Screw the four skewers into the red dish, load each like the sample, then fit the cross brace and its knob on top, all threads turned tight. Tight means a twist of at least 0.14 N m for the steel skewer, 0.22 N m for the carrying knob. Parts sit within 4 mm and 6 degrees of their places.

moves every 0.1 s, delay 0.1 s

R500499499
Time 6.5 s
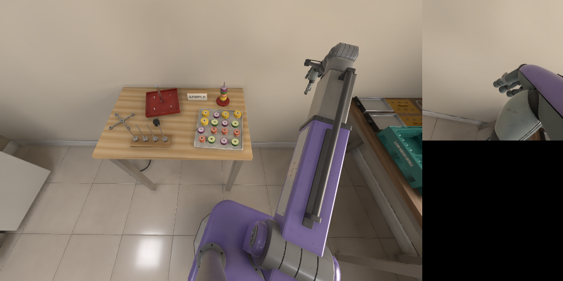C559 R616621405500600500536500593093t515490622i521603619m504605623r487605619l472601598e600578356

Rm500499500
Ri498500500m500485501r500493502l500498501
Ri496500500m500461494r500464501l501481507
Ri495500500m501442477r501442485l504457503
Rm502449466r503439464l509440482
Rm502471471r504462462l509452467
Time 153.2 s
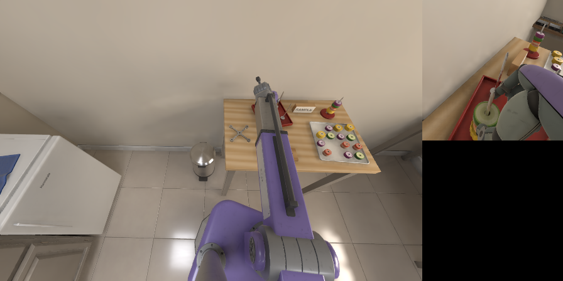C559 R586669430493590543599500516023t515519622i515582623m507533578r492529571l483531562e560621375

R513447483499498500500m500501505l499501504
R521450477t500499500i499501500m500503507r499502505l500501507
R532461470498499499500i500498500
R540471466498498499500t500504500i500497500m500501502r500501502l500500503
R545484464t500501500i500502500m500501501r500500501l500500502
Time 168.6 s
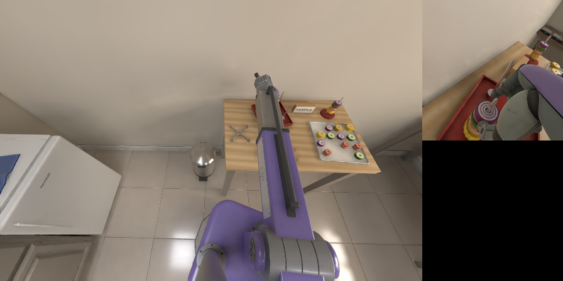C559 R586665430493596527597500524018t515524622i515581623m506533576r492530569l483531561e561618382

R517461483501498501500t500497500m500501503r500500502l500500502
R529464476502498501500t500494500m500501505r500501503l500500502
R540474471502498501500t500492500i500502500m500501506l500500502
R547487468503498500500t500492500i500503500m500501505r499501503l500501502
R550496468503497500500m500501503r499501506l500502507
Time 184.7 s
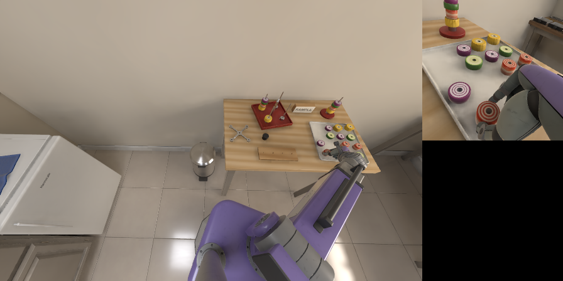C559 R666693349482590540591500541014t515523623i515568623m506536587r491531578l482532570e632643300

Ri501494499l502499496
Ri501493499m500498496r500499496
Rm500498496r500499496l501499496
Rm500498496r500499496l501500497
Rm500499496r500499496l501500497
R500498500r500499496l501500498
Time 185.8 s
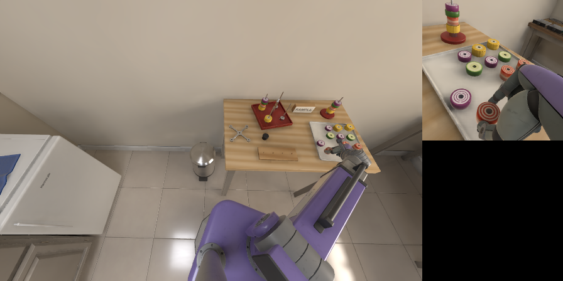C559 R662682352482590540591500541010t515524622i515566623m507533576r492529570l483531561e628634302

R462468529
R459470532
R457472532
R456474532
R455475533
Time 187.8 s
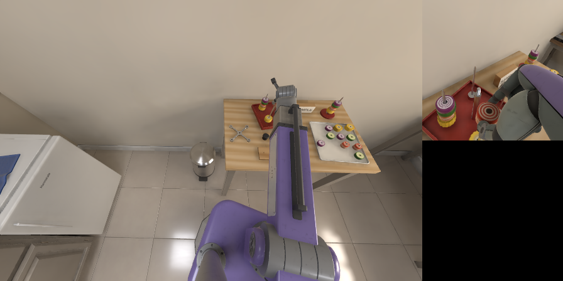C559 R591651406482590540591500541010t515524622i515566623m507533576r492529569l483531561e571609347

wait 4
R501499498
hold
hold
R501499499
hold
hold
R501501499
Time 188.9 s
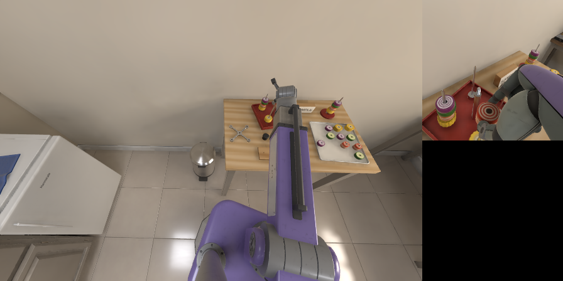C559 R591651406482590540591500541010t515524622i515566623m507533576r492529569l483531561e571609347

R501504499
R501509499
R500513499
R500518499
R500524499
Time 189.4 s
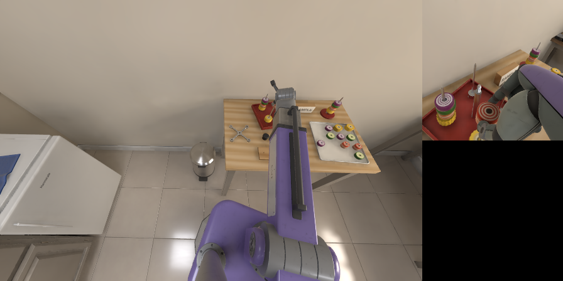C559 R591656406482590540591500541010t515524622i515566623m507533576r492529569l483531561e571613347

R501532499
R501538499
R501539499
R500534499
R500525499
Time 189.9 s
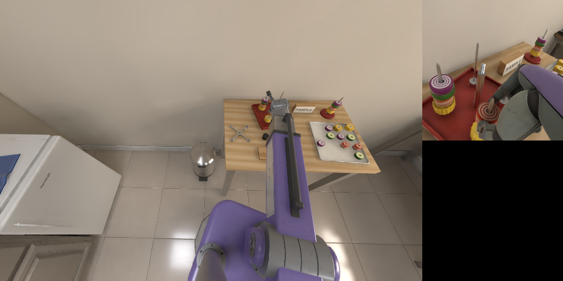C559 R591674406482590540591500541010t515524622i515566623m507533576r492529569l483531561e571628347

R500517498
R501509498
hold
hold
hold
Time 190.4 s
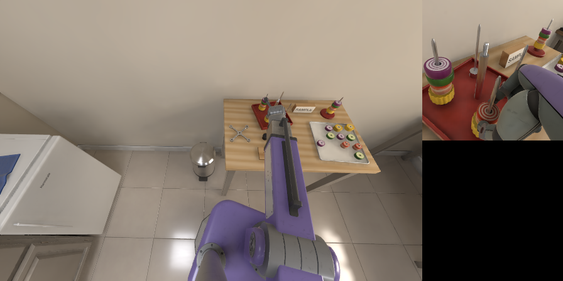C559 R591679406482590540591500541010t515524622i515566623m507533576r492529569l483531561e571632347

R500498499t500503500i500498500r500500499
Rt500501500i500501500r500500501l500500501
R500498499t500499500r499500500l500500499
R500498499r500500499l500500499
R499497499t500498500i500501500r500500499l501500500
R499496498l500500501
R501490496t500495500i500505500m500500501r500500501
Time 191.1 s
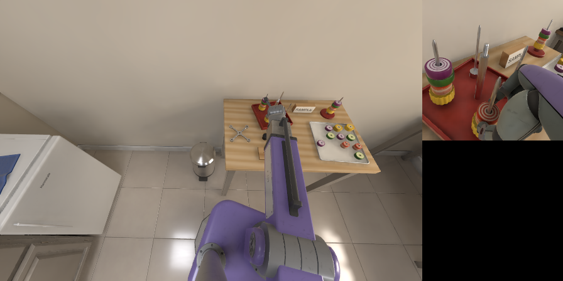C559 R591678406482590540591500541013t515522622i515568623m507533576r492529569l483530560e571631347

R505483493t500495500i500507500m500501503r500501503l500500502
R519480489500499500500t500496500i500507500r500502505l500500502
R534483485500498500500t500499500m500501503r499502505l500502508
R548489482500497500500m500501503r499501505
R554494482501496500500i499502500m500501503r500500504l500502507
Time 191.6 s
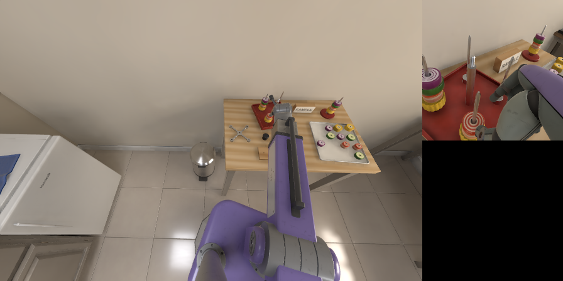C559 R602671401481590539590500543022t515518622i515576623m507534580r491531576l482532567e581625342

R557498482500496500500t500496500i499505500m500501503r500500502l500501502
R557500483500496500500i500505500m500501503l500500502
R557502483500496500500m500501503
R556504484500495500500m500501503
R557505484500495499500m499501503
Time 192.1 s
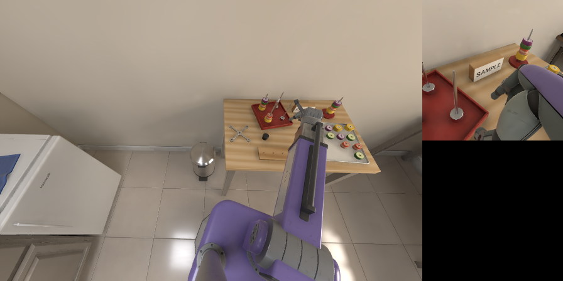C559 R629671393477590538586501550029t515514622i515581623m507536584r491531578l482532570e606625335

R557505484500495499500
R557506484500495499500
R557507485500495500500m500500501
R556509485500496500500
R556510485500496500500
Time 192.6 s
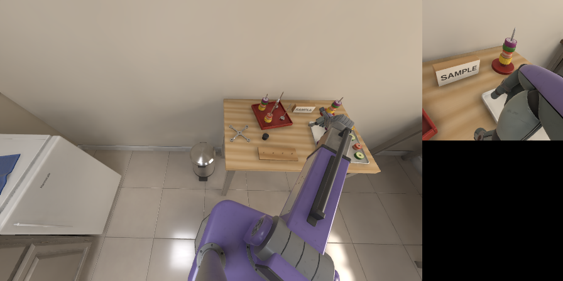C559 R654675387474590536582500557030t515514622i515581623m506536586r491531578l482532570e633629331

R555512485500496499500
R554514486500496499500
R547517488500497500500
R538518490500498500500
R525518493
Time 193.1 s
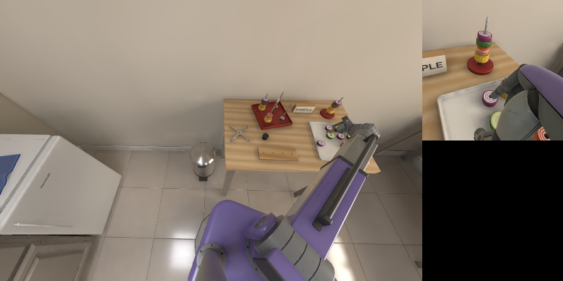C559 R680682380472590534578501563030t515514622i515581623m506536587r491531578l482532570e656636327

R513516496500499499500
R504511498
hold
hold
hold
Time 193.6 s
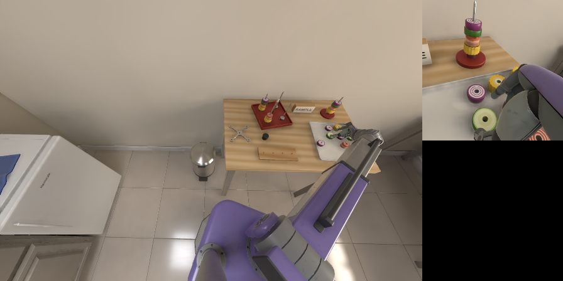C559 R685688379472590534577500563030t515514622i515581623m506536587r491531578l482532570e660640327

hold
hold
R498498500
hold
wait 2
R499508500
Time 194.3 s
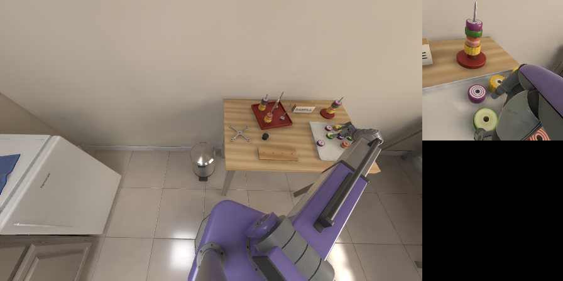C559 R684687379472590534577500563030t515514622i515581623m506536587r491531578l482532570e659640327

R499517500t501501500i500498500
R500521500t501502500i500497500
R500518499t500506499i500493500m500499497r500499496l501500498
R500510499t500502500i500499500m500501500r500500499l500501501
Rt500503500i500496500m500500499r500500499l500501500
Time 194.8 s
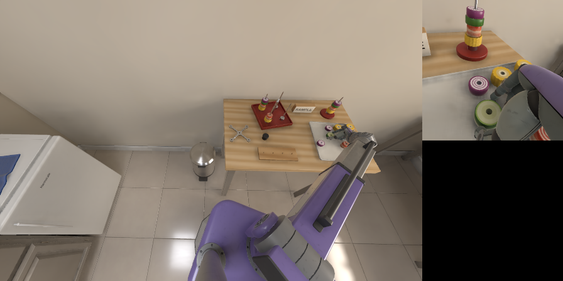C559 R684695379472590534577500564023t515518621i515577623m506536585r491531577l482532569e660646327

Rt500498501i500502500m500501502r500500501l500501502
Rt500498500i500499500m500500501
Rt500501500i500496500
Rt500504500
Ri499495500
Rt500501500
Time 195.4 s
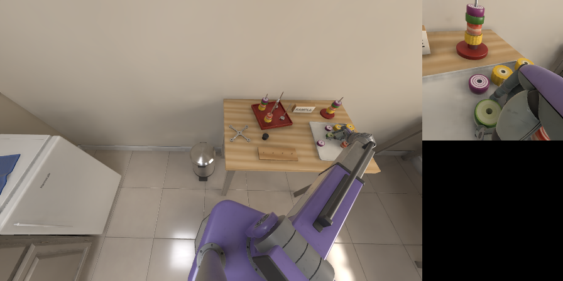C559 R684696379472590534577500563021t515518622i515574623m506536587r491531578l482533570e660647327

Rt500503499i500495499m500500499r500500498l501500500
Rt500506499i501493499m500498496r500499496l501499497
Rt500508498i501492499l501499496
Rt500508499m500498496r500499496
Rm500498496r500499496l501499496
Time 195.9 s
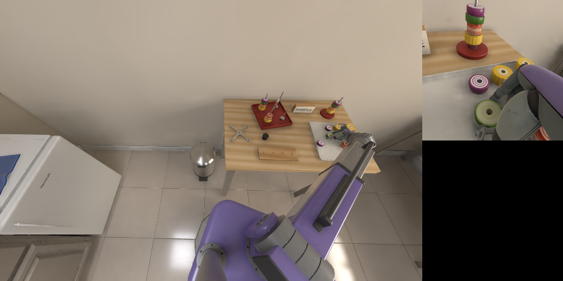C559 R684696379472590534577500563019t515519622i515571623m506534582r491530574l482531566e660647327

Rm500498496r500499496l501499496
Rt501507499m500499496r500499496
R500494499m500499497r500499496l501500498
R500483499
R492472501m500500497r500500497
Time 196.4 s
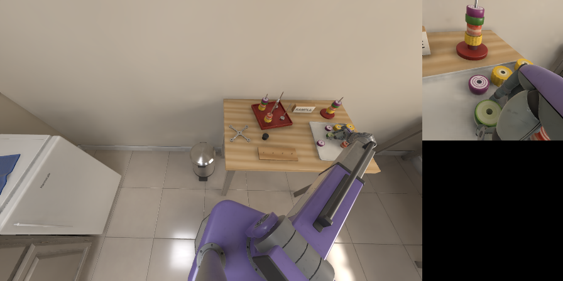C559 R684692379472590534577500563018t515519622i515571623m506533578r492529570l483531561e660644327

R479465505
R465464510
R456466513
R449469515
R447470515
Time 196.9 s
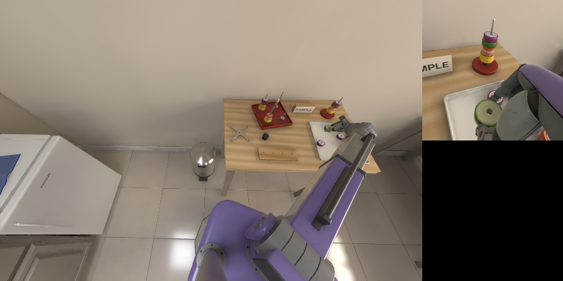C559 R668677384473590534577500563018t515519622i515571623m506533576r492529569l483531561e644630330

R446472515
R446474515
R445476515
R445476516
R445477516
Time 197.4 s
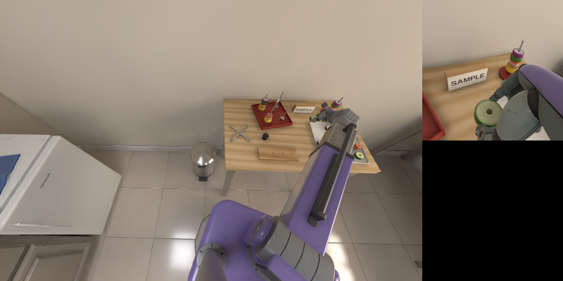C559 R641665392473590534578500563018t515519622i515571623m506533576r492529569l483531561e620620335

R444477516
R444479515
R444480515
R443482516
R444483516
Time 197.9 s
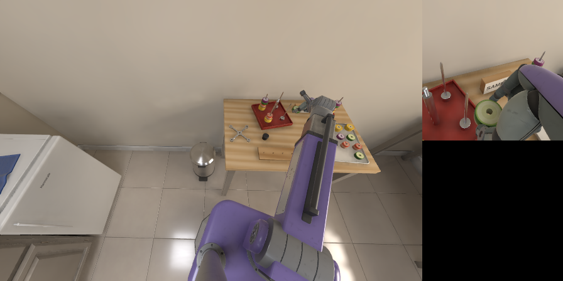C559 R614655400473590534578500563018t515519622i515571623m506533576r492529569l483531561e597612340

R446486516
R451491514
R461498511
R474505506
R487508503
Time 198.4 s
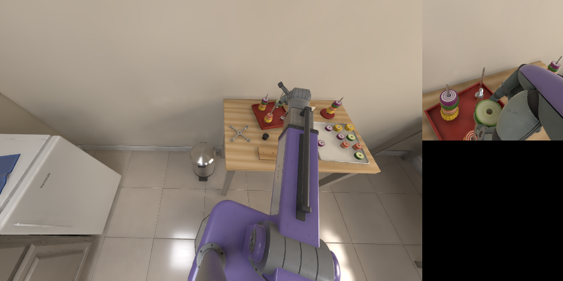C559 R591653406473590534577500563018t515519622i515571623m506533576r492529569l483531561e579610345

R496505500
hold
hold
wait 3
R501500499
hold
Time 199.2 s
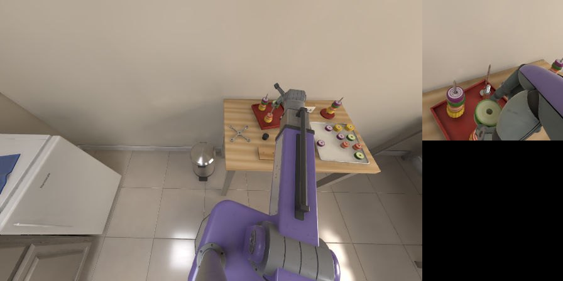C559 R591654406472590534577500563018t515519622i515571623m506533576r492529569l483531561e578611345

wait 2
R501501498
R501504498
R501509499
R501513499
R501519499
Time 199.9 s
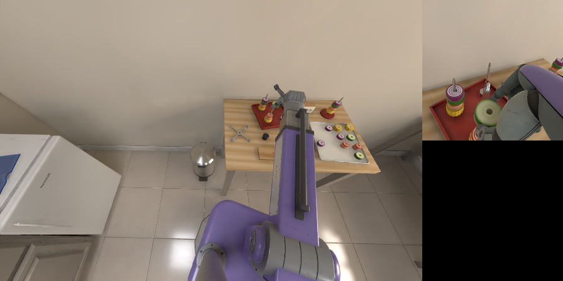C559 R591657406472590534577500563018t515519622i515571623m506533576r492529569l483531561e579614345

R501525499
R500531499
R500533499
R500528499
R501520499
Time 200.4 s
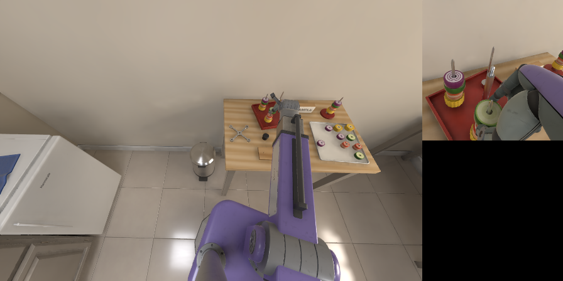C559 R591672406472590534577500563018t515519622i515571623m506533576r492529569l483531561e579626345

R501511499
hold
hold
hold
R500498499t500504500i500497500r500500499
Rt499500500i500501500r500500501
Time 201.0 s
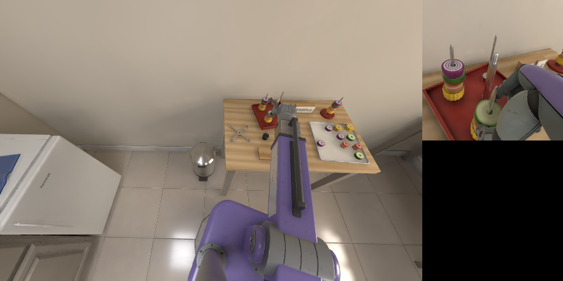C559 R591675406472590534577500563018t515519622i515571623m506533576r492529569l483531561e579628345

R500497499t500499500r499500500
Rr500500499
R500498498t501499500i500501500r500500499
R499497497t500499500
R501489495t500495500i500505500m500500501r500501500
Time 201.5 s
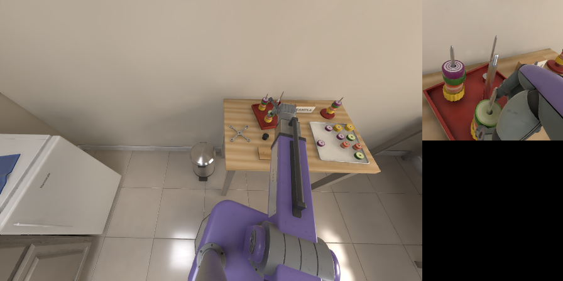C559 R591674406472590534577500563021t515517622i515574623m506533575r492529570l483531561e579628345

R506481493i500507500m500501503r500501503l500500504
R519479487t500497500r500500504l500500505
R533484481499499499500m500501503r500500505l500500505
R546491477498499499500m500501503r499501503l500500504
R553497477498499498500t501502500i500499500m500502508r499502504l499502505
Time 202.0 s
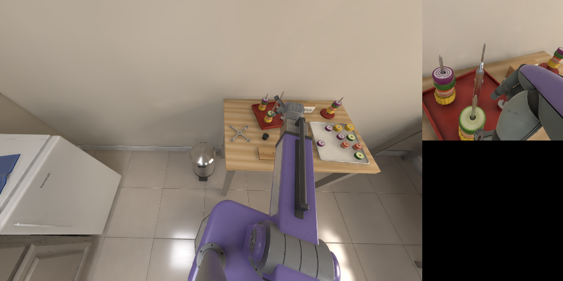C559 R602667399473591532577500564029t515513622i515581623m506534579r492530576l483530567e587621339

R556502478498499498500t501504499i500497500r500501502
R556504481498499498500t500507499i500494500m500500501r500500497l500501500
R557505485498499498500t500499500i499500500m500501502r500501500l500501502
R559506488497498498500t500503500i500496500m500501500r500500499l501500500
R558508491497498497500t500498501i500502500m500501503r500500502l500501502
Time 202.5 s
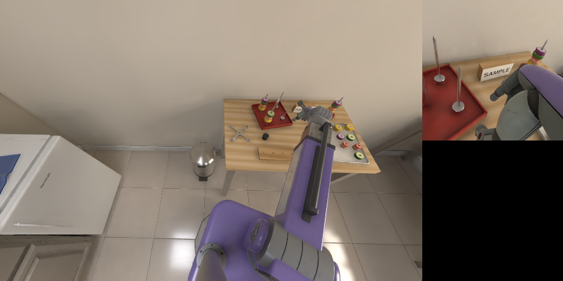C559 R627669392474592529575500566024t515517622i515578623m507535585r491532577l482532569e611622335

R558509494497499497500t500499500l500500501
R558510496498499497500
R558510499498499497500
R558511501498499497500
R558512503497499498500
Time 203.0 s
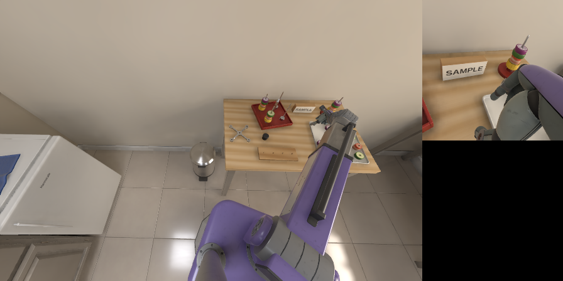C559 R656674390478594524573500568026t515516622i515579623m507536587r491531579l482532570e635626338

R557514505498499498500r500500499
R555515506498499498500
R549517506499499497500
R540517506499499498500
R526518504
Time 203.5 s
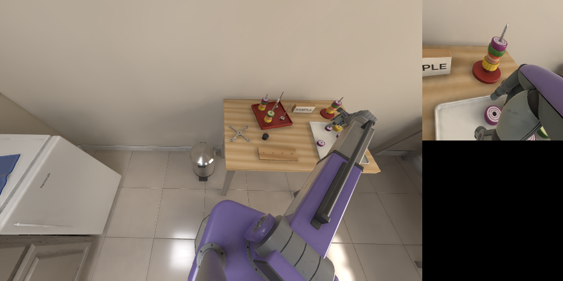C559 R684683393480596520572500570026t515516622i515579623m507536587r491531578l482532570e658632344

R514517502
R504511500
hold
hold
hold
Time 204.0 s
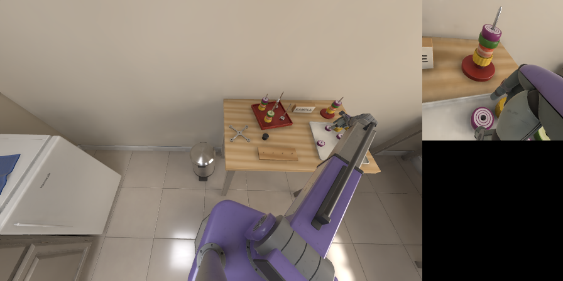C559 R688688394480596520572500570026t515516622i515579623m507536587r491531578l482532570e662637345

hold
hold
R499498500
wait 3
R499507499
R499516499t500501500
R499520499t500502500i500499500m500500499
R499518499t500506500i500495500m500499497r500499497l501500498
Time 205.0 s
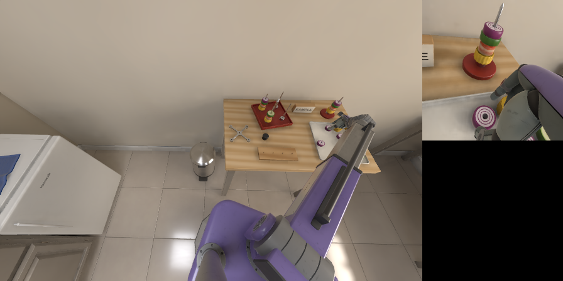C559 R687693394480596520572500570025t515517622i515579623m507536587r491531578l482532570e662641345

R500510499t500501500i500499500m499500500r500500499l501500500
Rt500504500i500496500m499500500
Rt500498500i500501500m500501501r500500501
Ri500496500
Rt500501500i500494500
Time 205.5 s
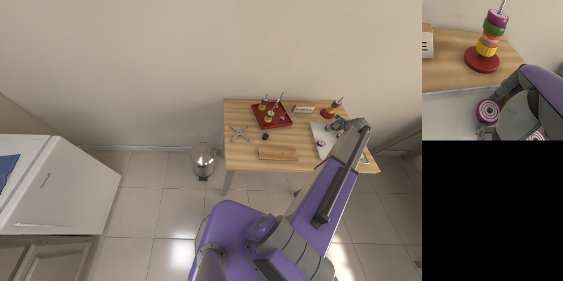C559 R687695394480596520572500570022t515519622i515575623m506536586r492531578l482532570e662644345

Rt500504500i500492500
Ri500492499
Ri500494499r500500499
Rt500507499i501493499m500498496r500499496l501500497
Rl501499496
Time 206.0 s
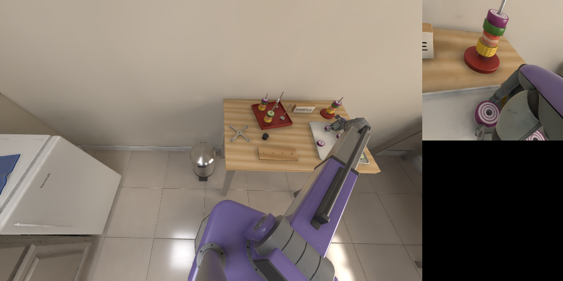C559 R687695394480596520572500570018t515519622i515569623m506536585r492531576l482532568e662643345

Rm500498496r500499496
Rm500498496r500499496l501499496
Rm500498496r500499496
Rm500499496r500499496l501500497
Rm500499496r500499496
R499493500
